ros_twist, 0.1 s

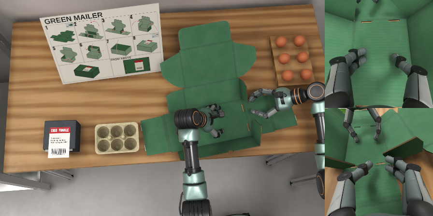R 643 -147 53, 13 81 -57, 99 -13 6, 27, tips 0 -23 146, 12 22 147, -12 22 146. L 615 -7 23, 5 -61 -79, -99 5 -10, 56, tips 0 37 146, 12 -36 147, -12 -36 147. Base. Camera 330 277 1322, 28 -6 -96, -20 -98 0

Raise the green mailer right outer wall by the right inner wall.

right_twist: {linear: {x: -0.002, y: -0.027, z: 0.005}, angular: {x: 0.00, y: 0.00, z: 0.00}}
right_gripper: {position: 0.027}
right_thumb: {thumb_x: 0.000, thumb_y: 0.000, thumb_z: 0.000}
right_index: {index_x: 0.000, index_y: 0.000, index_z: 0.000}
right_middle: {middle_x: 0.000, middle_y: 0.000, middle_z: 0.000}
left_twist: {linear: {x: 0.000, y: 0.000, z: 0.000}, angular: {x: 0.00, y: 0.00, z: 0.00}}
left_gripper: {position: 0.059}
left_thumb: {thumb_x: 0.000, thumb_y: 0.000, thumb_z: 0.000}
left_index: {index_x: 0.000, index_y: 0.000, index_z: 0.000}
left_middle: {middle_x: 0.000, middle_y: 0.000, middle_z: 0.000}
cmd_vel: {linear: {x: 0.000, y: 0.000}, angular: {z: 0.00}}
